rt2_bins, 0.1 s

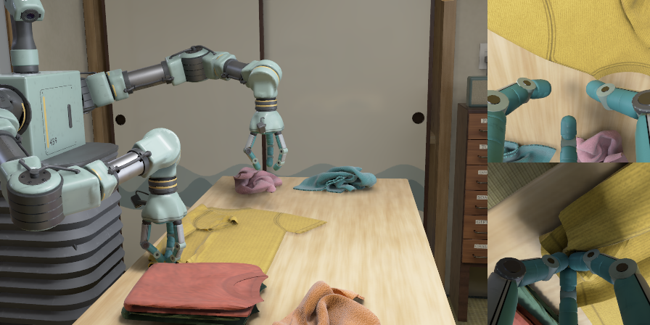R 449 -227 840, 0 0 -100, 85 52 -1, 2, tips 0 -9 144, 8 4 143, -8 4 144. L 606 201 960, 1 0 -100, -87 -50 -1, 42, tips 0 29 146, 25 -14 146, -25 -15 146. Base. Camera 850 -1367 1290, -19 96 -20, 98 19 -3

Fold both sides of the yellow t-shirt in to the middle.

0 126 128 128 128 128 128 236 128 128 128 128 128 128 128 128 128 128 128 128 128 128 128 178 128 128 128 128 128 128 128 128 128 128 128 128
